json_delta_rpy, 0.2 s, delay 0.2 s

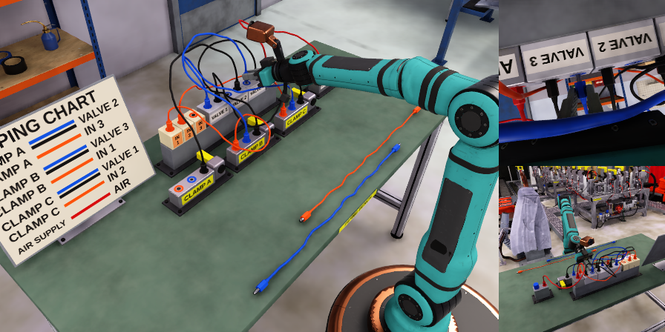R 830 -53 168, 90 16 -41, -18 98 0, 17. Base. Camera -70 816 908, 53 -51 -67, -70 -72 0

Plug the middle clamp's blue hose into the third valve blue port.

{"arm": {"position": {"x": -0.4, "y": 0.0, "z": -5.3}, "grip": 0.00}}
